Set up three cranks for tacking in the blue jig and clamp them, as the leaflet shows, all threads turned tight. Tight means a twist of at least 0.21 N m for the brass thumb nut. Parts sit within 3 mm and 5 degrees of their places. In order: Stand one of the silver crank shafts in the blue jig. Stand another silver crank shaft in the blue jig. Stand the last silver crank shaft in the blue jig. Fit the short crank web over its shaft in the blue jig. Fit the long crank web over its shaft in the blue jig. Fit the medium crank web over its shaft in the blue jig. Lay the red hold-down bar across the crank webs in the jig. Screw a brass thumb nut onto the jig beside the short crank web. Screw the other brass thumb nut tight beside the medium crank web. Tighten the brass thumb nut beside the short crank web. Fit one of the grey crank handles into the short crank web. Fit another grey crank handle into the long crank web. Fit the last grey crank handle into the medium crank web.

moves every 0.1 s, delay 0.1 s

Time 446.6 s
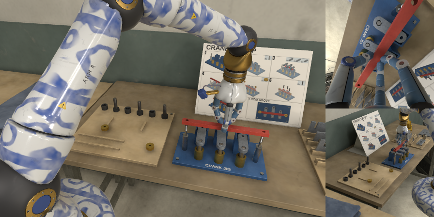C532 R552602391499600500523500597013t500476649i507506648m493506648e484513356

hold
hold
hold
hold
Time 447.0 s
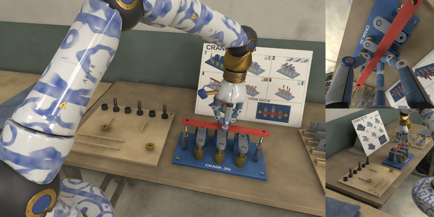C532 R552602391499600500523500597013t500476649i507506648m493506648e484513356

hold
hold
hold
hold
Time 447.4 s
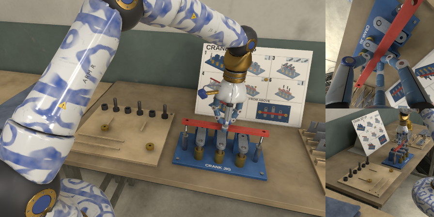C532 R552602391499600500523500597013t500476649i507506648m493506648e484513356

hold
hold
R500499499
R499500498499500499500
